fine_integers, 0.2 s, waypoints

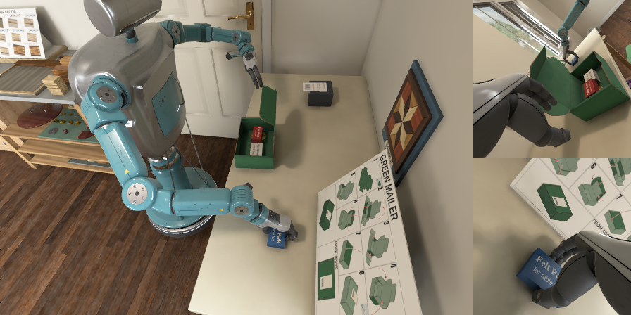R 639 -377 756, -1 0 -100, 100 1 -1, 54, tips 15 11 124, 21 79 126, 4 81 125. L 466 237 918, 34 -25 -91, -37 85 -37, 46, tips 15 -16 125, 21 -78 125, 4 -78 126. Base. Camera 665 -751 1561, -22 63 -74, 97 23 -10
63898,-37706,75613,-22115,-22291,94,5377,1502,1109,12433,2088,7898,12564,410,8076,12535,46600,23690,91761,-6358,27496,-4675,4623,1537,-1641,12481,2104,-7758,12530,429,-7769,12551,0,0,0

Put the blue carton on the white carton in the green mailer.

63896,-37707,75608,-22115,-22290,94,3817,1603,2769,12233,2093,7223,12413,411,7463,12386,46601,23689,91763,-6358,27496,-4675,4641,1551,-1604,12484,2099,-7722,12594,433,-7790,12556,1,8,2
